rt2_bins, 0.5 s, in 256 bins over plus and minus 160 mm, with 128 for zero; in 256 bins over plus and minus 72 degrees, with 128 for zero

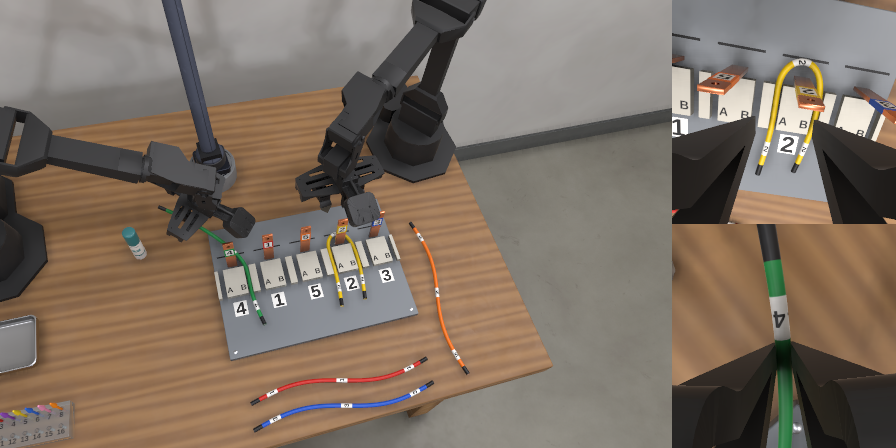R 127 -80 56, -26 -24 -93, -73 69 3, 7. L 256 184 171, 2 -1 -100, -2 100 -1, 30. Camera 706 -56 999, -43 24 -87, 36 93 8

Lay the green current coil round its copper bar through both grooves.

0 170 108 161 102 147 193 255 128 128 128 128 128 128 139
